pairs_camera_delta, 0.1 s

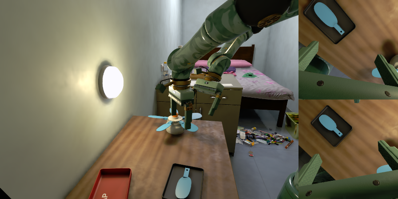R 209 37 759, -40 91 -2, -59 -24 77, 110. L 115 71 675, 5 94 34, -27 -31 91, 110. Base. Camera 1317, -5 -94 -34

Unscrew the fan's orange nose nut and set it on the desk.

R: position x=+0 y=+0 z=+0 rotation rx=-0.1 ry=+0.1 rz=+0.0 | L: position x=+0 y=+0 z=+0 | base forward=+1 left=-1 turn_left=-0.2
